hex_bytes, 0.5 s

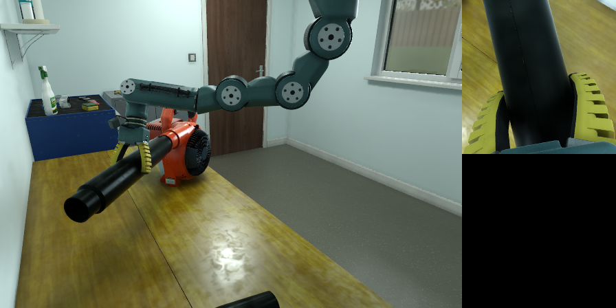R -304 364 860, -9 90 -43, -98 0 20, 76. Camera 584, 0 34 94, 100 0 0

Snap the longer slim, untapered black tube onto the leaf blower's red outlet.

70C81678080080080046E
